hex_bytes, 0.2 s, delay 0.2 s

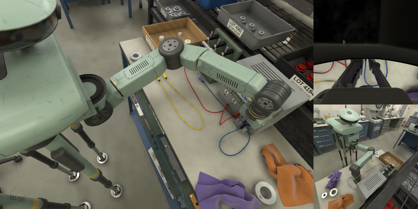R 396 601 301, 18 98 9, 42 0 -91, 13. Base. Camera 651, 5 84 55, 100 -6 0

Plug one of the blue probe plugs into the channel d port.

839803807800800800FFF800800800
